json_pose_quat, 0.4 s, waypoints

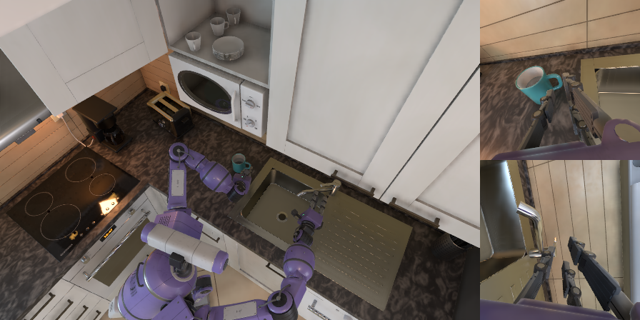R 793 251 1051, 58 80 -15, 39 -11 92, 22. L 486 519 979, 36 77 -52, 89 -46 -7, 23. Camera 335 -361 2347, 8 58 -81, 98 -18 -3
{"right": {"position": [0.793, 0.251, 1.051], "rotation": [0.078, 0.368, 0.663, 0.647], "gripper": 0.022}, "left": {"position": [0.486, 0.519, 0.979], "rotation": [0.279, -0.753, -0.440, -0.403], "gripper": 0.023}}

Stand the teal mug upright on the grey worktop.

{"left": {"position": [0.481, 0.508, 0.986], "rotation": [0.280, -0.752, -0.441, -0.401]}}
